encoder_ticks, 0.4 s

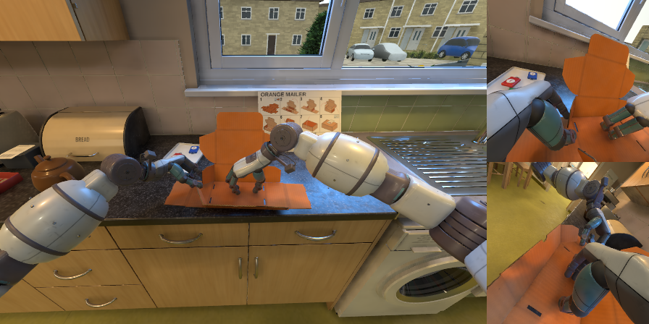R joints 94 36 -66 97 88 -66 -39, 739 -11 24, 15 1 -99, 1 100 1, 46, tips 20 25 153, 30 89 154, 6 94 155. L joints 62 49 -32 106 72 -51 48, 764 162 48, -1 -74 -67, -100 2 -1, 14, tips 22 -34 153, 23 -83 155, 9 -54 93. Torso joints 427. Base. Head 0 34. Camera 224 0 489, 83 0 -56, 0 -100 0
3120,2457,1300,3150,3047,1296,1602,46,20,25,153,30,89,154,6,94,155,2759,2603,1688,3256,2866,1471,2590,14,22,-34,153,23,-83,155,9,-54,93,427,0,0,2048,2047,2435

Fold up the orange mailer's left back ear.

3108,2455,1295,3137,3043,1307,1588,49,22,24,153,30,92,155,6,93,155,2831,2556,1631,3270,2766,1399,2666,13,21,-34,153,24,-79,154,9,-54,93,426,0,0,2048,2046,2435
